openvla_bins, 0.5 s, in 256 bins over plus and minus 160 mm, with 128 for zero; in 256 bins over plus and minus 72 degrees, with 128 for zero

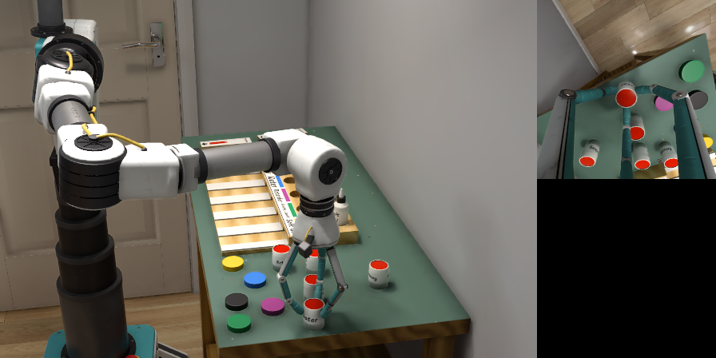R 84 237 1370, 0 90 43, -69 -31 66, 34, tips 0 -24 198, 20 12 199, -20 12 198. Base. Camera 842, -1 -90 -43

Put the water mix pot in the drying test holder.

126 61 132 128 128 128 29 128 128 128 127 128 128 128 126 129 128 128 128
